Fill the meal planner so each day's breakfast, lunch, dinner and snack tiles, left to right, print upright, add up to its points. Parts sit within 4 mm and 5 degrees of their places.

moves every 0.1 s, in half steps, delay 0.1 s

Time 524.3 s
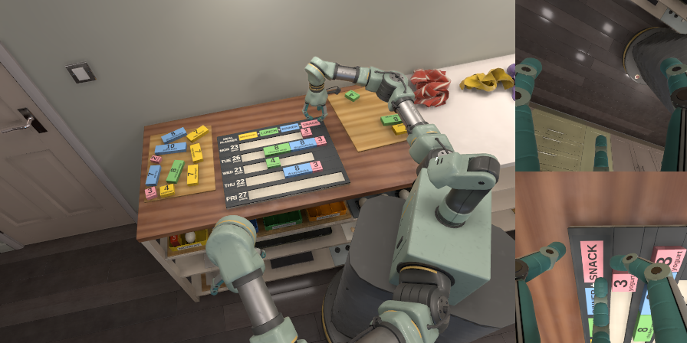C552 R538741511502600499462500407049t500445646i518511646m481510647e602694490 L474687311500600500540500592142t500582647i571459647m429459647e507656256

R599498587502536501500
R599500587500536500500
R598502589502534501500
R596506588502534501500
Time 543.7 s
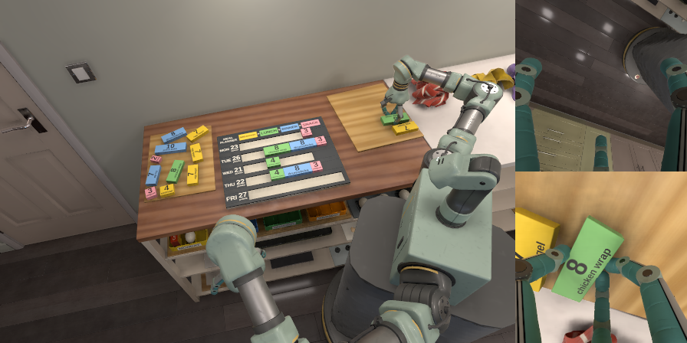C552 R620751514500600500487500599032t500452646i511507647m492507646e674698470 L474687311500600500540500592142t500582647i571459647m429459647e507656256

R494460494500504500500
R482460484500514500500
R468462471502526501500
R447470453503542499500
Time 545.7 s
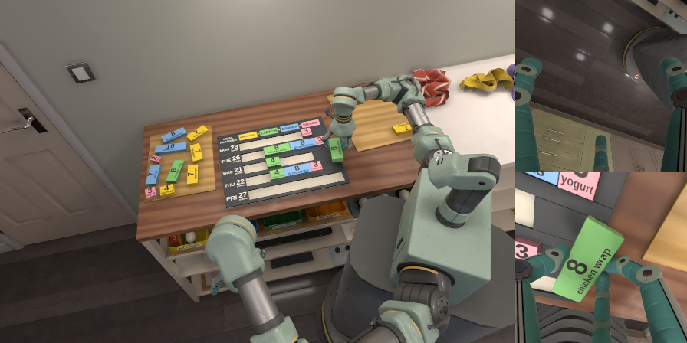C552 R554740461505600500600495495032t500452646i511507647m492507646e611701491 L474687311500600500540500592142t500582647i571459647m429459647e508656256

R410498426498572499500e377512474 Le498502503
R411496427498570499500e383500468
R410496428500570500500e391498463
R411498427500572500500e393504456
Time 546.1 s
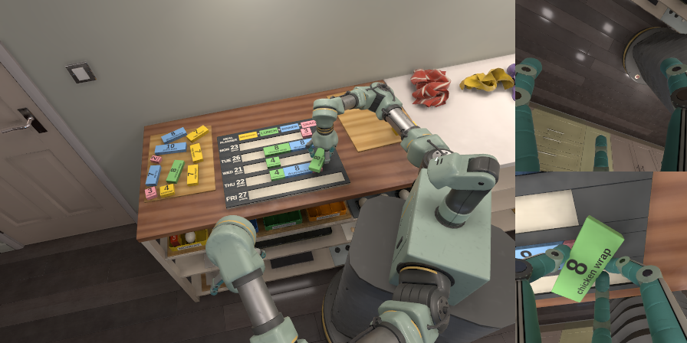C552 R536741447506600497587494451032t500452646i511507647m492507646e588703487 L473687311500600500540500592142t500582647i571459647m429459647e508656256

R411502427498572499500e397510450
R411506427498572499500e405512449
R414512430497570501500e412514444
R421508437499562502500e421514445
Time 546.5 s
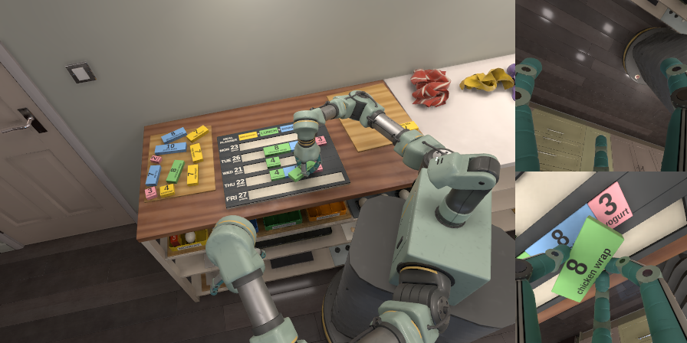C552 R519741433505600494555492417032t500452646i511507647m492507646e569704478 L473687311500600500540500592142t500582647i571459647m429459647e508656256

R435506446499552502500e438512452
R456510461499538502500
R472504476499524502500
R487498490499512502500
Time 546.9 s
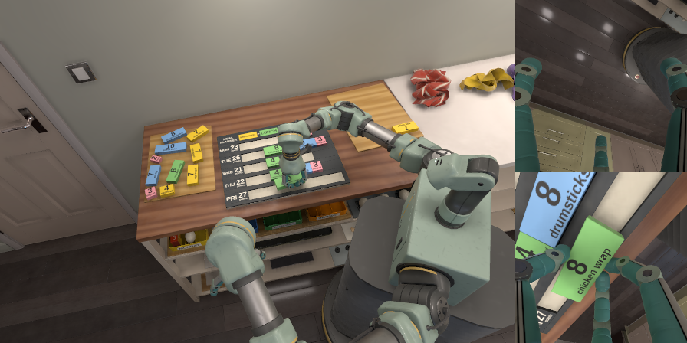C552 R506743423503600492526492404032t500452646i511507647m492507646e557707469 L473687311500600500540500592142t500582647i571459647m429459647e508656256

hold
hold
hold
hold
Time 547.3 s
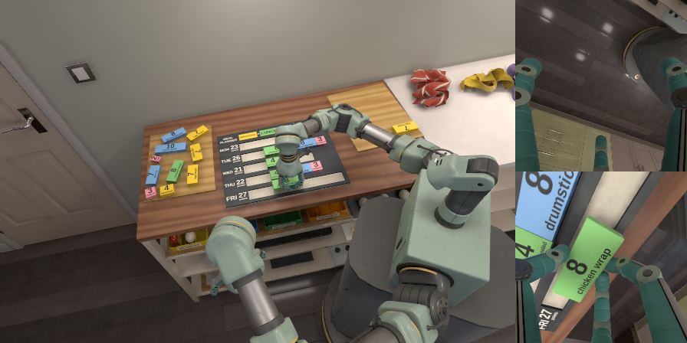C552 R503744421501600492518491402032t500452646i511507647m492507646e555707467 L473687311500600500540500592142t500582647i571459647m429459647e508656256

hold
R503498502
R505498503
hold
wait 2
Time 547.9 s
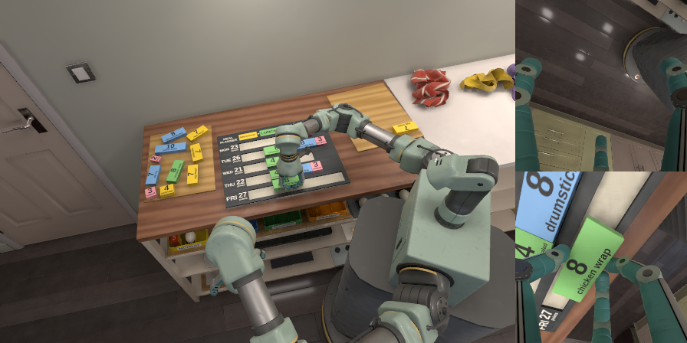C552 R503744422501600492518491402032t500452646i511507647m492507646e555707468 L473687311500600500540500592142t500582647i571459647m429459647e508656256

R502508501504502500500
R502518501509502501500
R503522499509500501500
R503520499504500500500
R503514499
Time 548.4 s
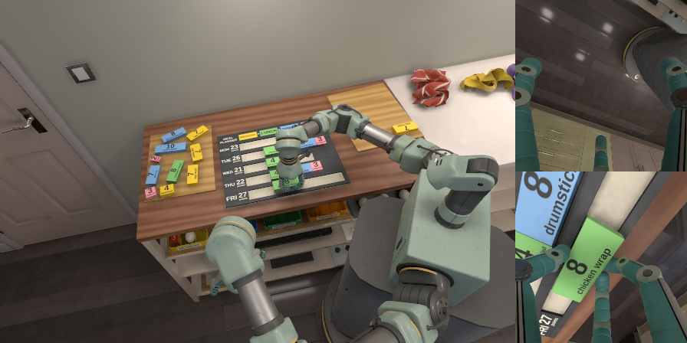C552 R503747422501600496517495402032t500452646i511507647m492507646e555708467 L473687311500600500540500592142t500582647i571459647m429459647e508656256

R502510501
R501506503
R501502506
R502502504504500500500
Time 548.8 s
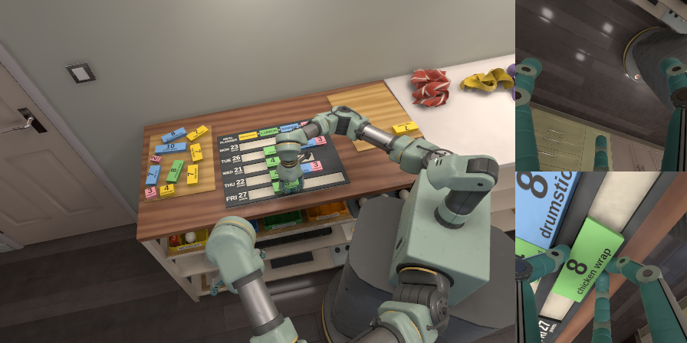C552 R503750422501600496517496402032t500452646i511507647m492507646e555710467 L473687311500600500540500592142t500582647i571459647m429459647e508656256

R503502499508500502500e497486498
R504502498508500502500t500501500i499499500m497499501e495482497
R504500498506500501500t500502500i497498500m495498502e495480497
Rt500503500i497497500m493497502
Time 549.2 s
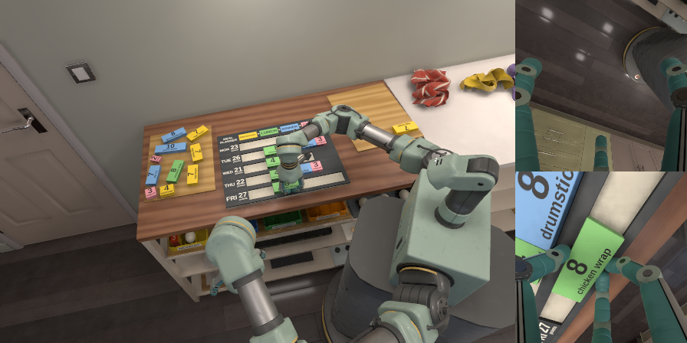C552 R503750422501600499517499402032t500452647i511507647m492507646e555708467 L473687311500600500540500592142t500582647i571459647m429459647e508656256

Rt500506500i496495499m494495501
Rt500508500i496494498m495494501
Rt500510499i497493497m496494499
hold
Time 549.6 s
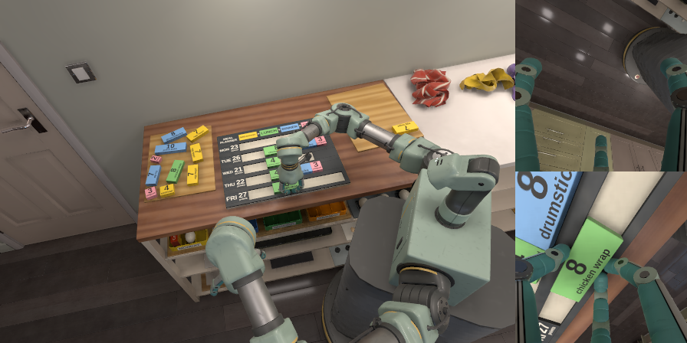C552 R504751422501600501518501402033t500451647i509507648m488506647e555706467 L473687311500600500540500592142t500582647i571459647m429459647e508656256

Rt500490500i507504500m492505500
Rt500484499i507504500m493505500
Rt500480498i507504499m493505500
Rt500494499i506504500m492506500
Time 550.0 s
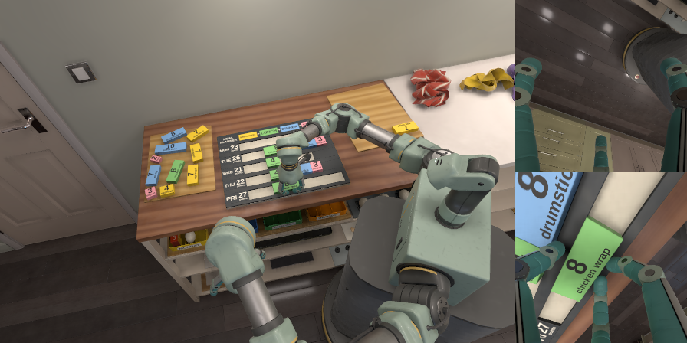C552 R503751422501600501518501402046t500443647i514509647m483510647e555706467 L473687311500600500540500592142t500582647i571459647m429459647e508656256

Rt500498500i502502501m499501501
R501500506t500504500i500500501m502498501
Rt500508501m505497501
Rt500510500m505496500
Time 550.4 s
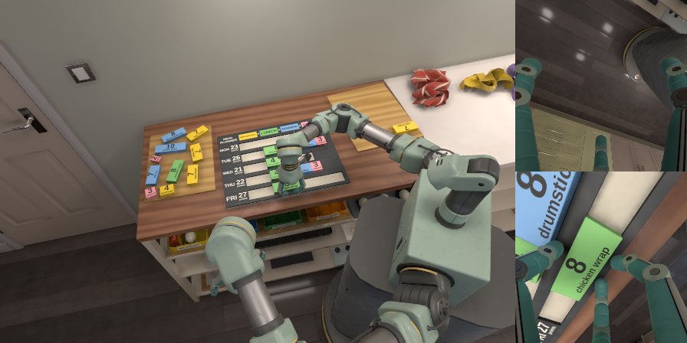C552 R503751422500600501517501402052t500443647i517512648m480512648e554706467 L473687311500600500540500592142t500582647i571459647m429459647e508656256

Rt500506500m506494499
Rt500499500m507494499
Rt500495500m505495499
Rt500491500m503497499
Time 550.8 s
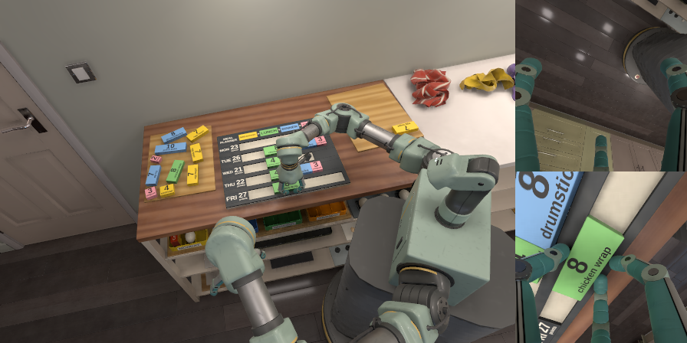C552 R503751422500600501517501402042t500449647i516511647m486507648e555706467 L473687311500600500540500592142t500582647i571459647m429459647e508656256

Rt500496500m499499499
R503498502t500499500m495502499
R503492502t500502500m492504500
R503482502t500503500i500500501m491505500
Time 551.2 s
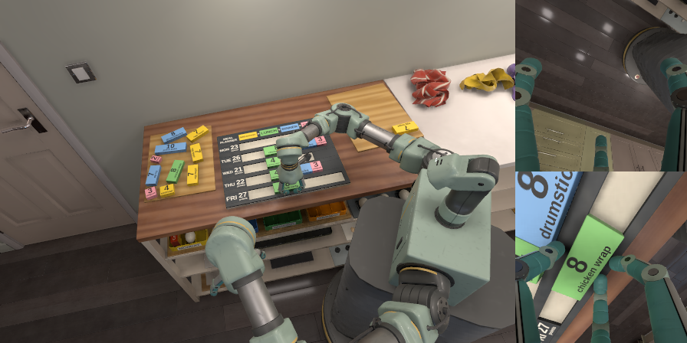C552 R503751422501600501517501402046t500444647i516511647m485508647e555706467 L473687311500600500540500592142t500582647i571459647m429459647e508656256

R506472501t500501500m496503501
R512466507i501500500m501501500
R530466521i501500499m503499500
R550468538
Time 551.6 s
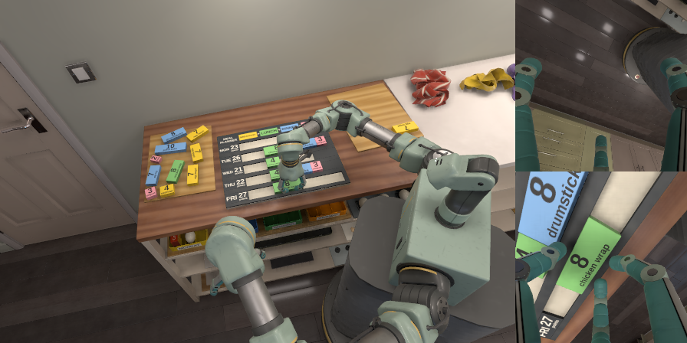C552 R505746423500600501517501402049t500446647i516511648m480511647e555704468 L473687311500600500540500592142t500582647i571459647m429459647e508656256

R576476556i501500499
R598482570
R614488577
R624492576500498500500i501500500
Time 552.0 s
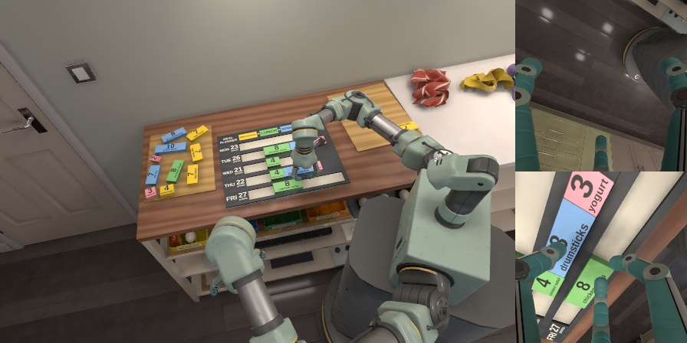C552 R519742434500600501517501402048t500446647i517511647m482510647e567701477 L473687311500600500540500592142t500582647i571459647m429459647e508656256

R629496572
R632498567
R633498563
R633498558
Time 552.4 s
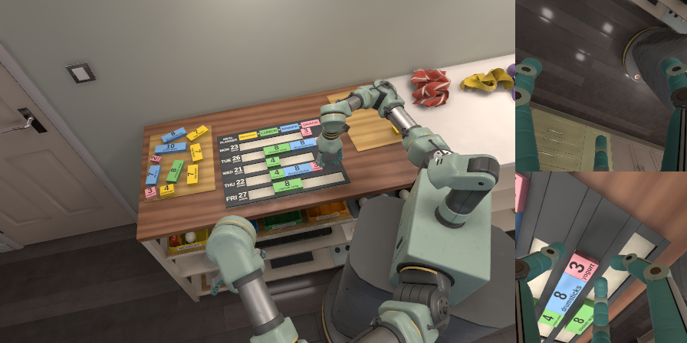C552 R543741447499600501518501402048t500446647i518511647m482510647e593701488 L474687311500600500540500592142t500582647i571459647m429459647e508656256

R634498557
R635498555498498499500
R635498555
R637498556
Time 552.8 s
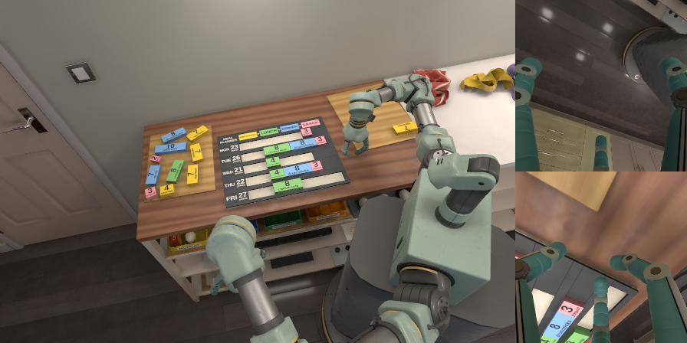C552 R565742457499600501519501402048t500446647i518511647m482510647e624700491 L474687311500600500540500592142t500582647i571459647m429459647e508656256

R635496559
R633498563
R629500565
R628504567
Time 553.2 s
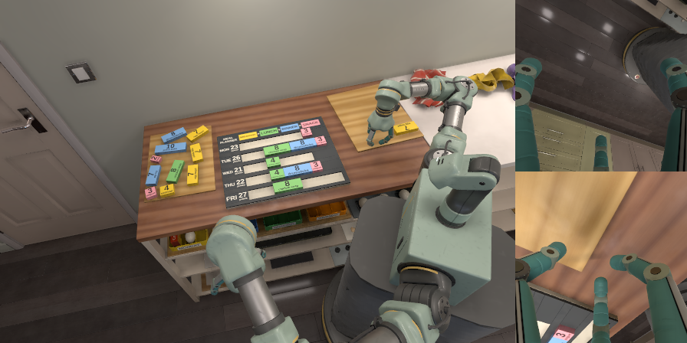C552 R594742470499600500519500402048t500446647i518511647m482510647e658698481 L474687311500600500540500592142t500582647i571459647m429459647e507656256

R628506567501498498500
R626510566e595482410
R614512559e573488423
R597512548e552490438
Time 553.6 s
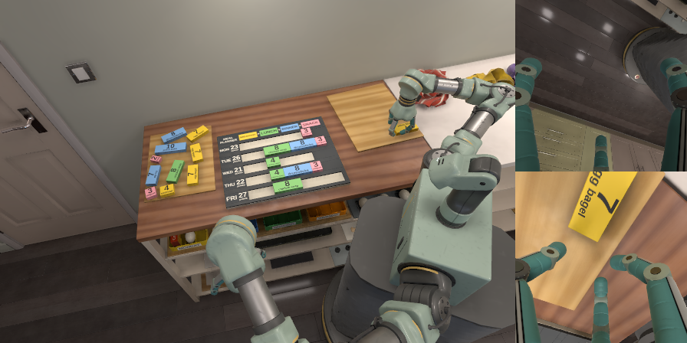C552 R618744483500600500520500402048t500446647i518511647m482510647e682695463 L474687311500600500540500592142t500582647i571459647m429459647e507656256

R571508534e532494459
R547506519
R523502509
hold
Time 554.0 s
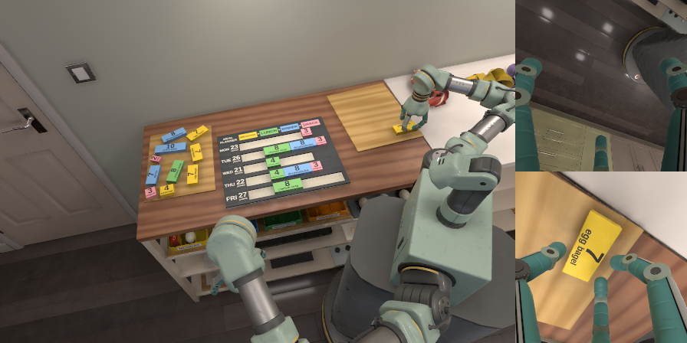C552 R630746489500600500520500402048t500446647i518511647m482510647e690694453 L474687311500600500540500592142t500582647i571459647m429459647e507656256

hold
R499496497500500500500
hold
R500502496500498500500
R502510497500496500500
R502518497
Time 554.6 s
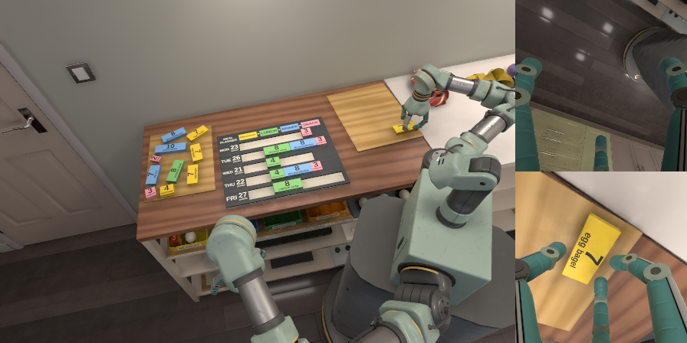C552 R630746489500600500520500402048t500446647i518511647m482510647e690693453 L474687311500600500540500592142t500582647i571459647m429459647e507656256

R502522497
R502520497
R501516498
R501508498
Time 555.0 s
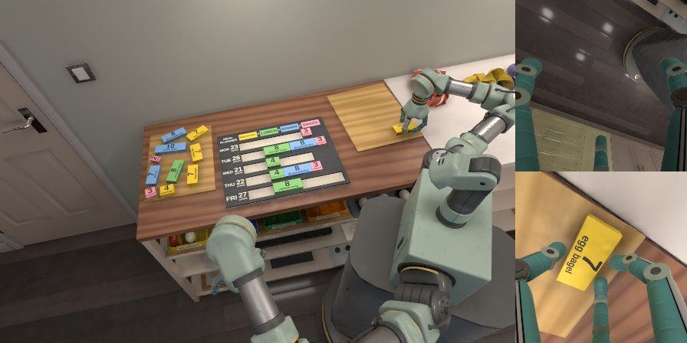C552 R631750489500600500522500402048t500446647i518511647m482510647e690695453 L474687311500600500540500592142t500582647i571459647m429459647e507656256

hold
R501498498
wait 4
R499498497
hold
hold
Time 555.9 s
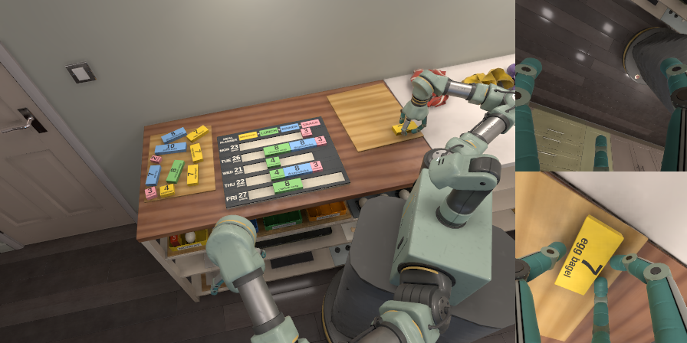C552 R630751489500600500522500402048t500446647i518511647m482510647e691695453 L474687311500600500540500592142t500582647i571459647m429459647e507656256

hold
Rt500507500i492495500m508496500
hold
hold
Rt500504499i495497499m504497499
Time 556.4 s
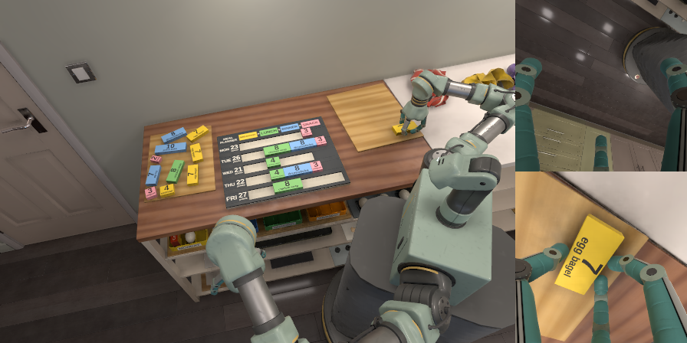C552 R630751489500600500522500402039t500450647i514508647m486508648e690695453 L474687311500600500540500592142t500582647i571459647m429459647e507656256

Rt500506499i494496498m505496498
Rt500508498i493495497m506495497
Rt500510498i493493496m507494496
Rt500512498i494492495
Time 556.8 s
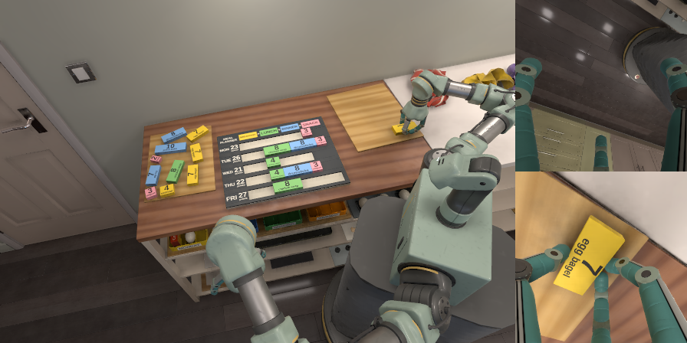C552 R630752489500600500522500402033t500451647i510507647m490507647e690695453 L474687311500600500540500592142t500582647i571459647m429459647e507656256

Rt500513499i495491495m506494495
Rt500515499i496491495
hold
hold
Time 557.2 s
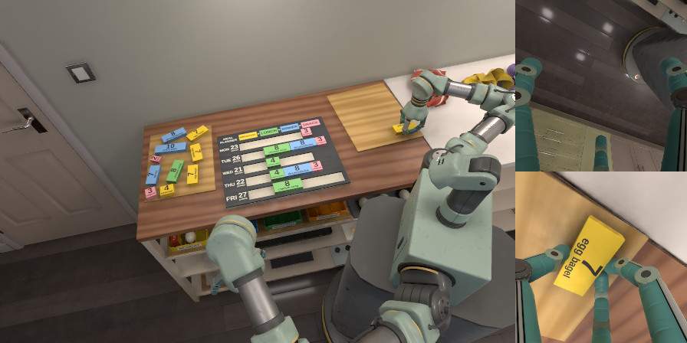C552 R630752489500600500522500402032t500452647i510507647m491506646e690695453 L474687311500600500540500592142t500582647i571459647m429459647e507656256

R502488497
R502478497
R498466496500498500500
R491462495500496500500
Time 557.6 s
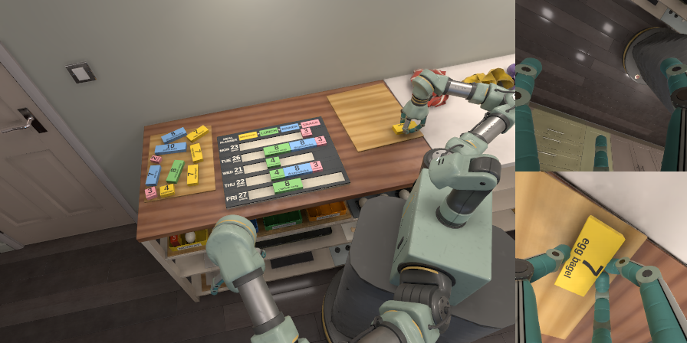C552 R630750489500600500522500402032t500452647i510507646m491507646e691695453 L474687311500600500540500592142t500582647i571459647m429459647e507656256

R476460490500486500500
R456464480500474500500e477492530
R427472469498458499500e459496552
R405478460498446499500e438500570
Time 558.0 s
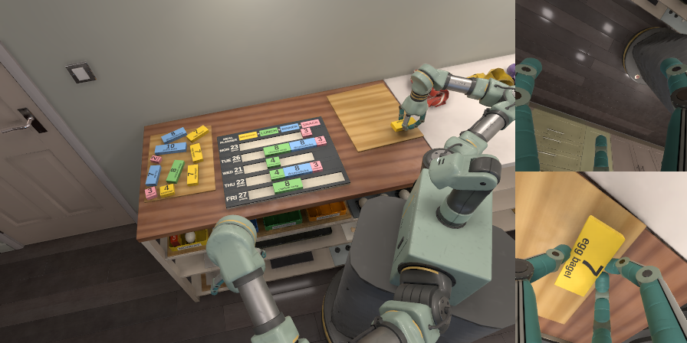C552 R626743487500600500530500405032t500452647i510507646m491507646e688692455 L474687311500600500540500592142t500582647i571459647m429459647e507656256

R389486455498436499500e418504583
R380492450497432501500
R379496449497430501500
R377496448498430499500
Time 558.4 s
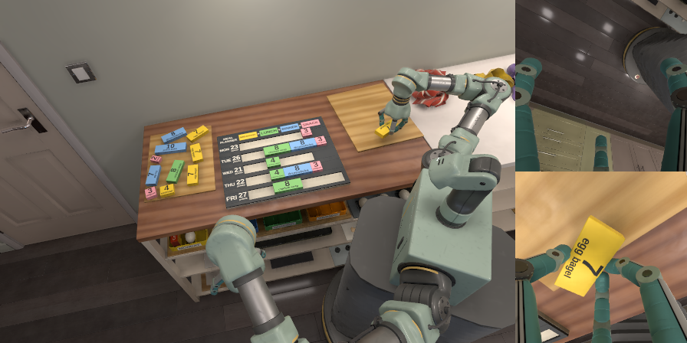C552 R606741480501600499564499423032t500452647i510507646m491507646e674692470 L474687311500600500540500592142t500582647i571459647m429459647e507656256

R378496451498428499500
R376498450498428499500
R376498450498430499500
R377498448500430500500e327538541
